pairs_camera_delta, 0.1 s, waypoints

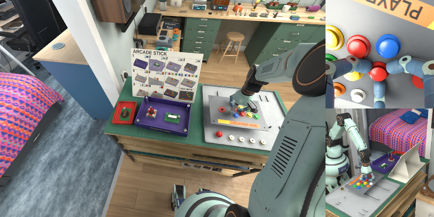R 414 6 727, 4 58 81, -94 -25 22, 27, tips 0 -22 134, 18 9 133, -19 11 132. Base. Camera 673, 0 -56 -83

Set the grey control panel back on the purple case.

position x=-10 y=-11 z=-19 rotation rx=-0.8 ry=+1.2 rz=-0.5 grip=-14 thumb thumb_x=+0 thumb_y=+21 thumb_z=-16 index index_x=-25 index_y=-12 index_z=-22 middle middle_x=+24 middle_y=-14 middle_z=-19 | base forward=+0 left=+1 turn_left=+0.0
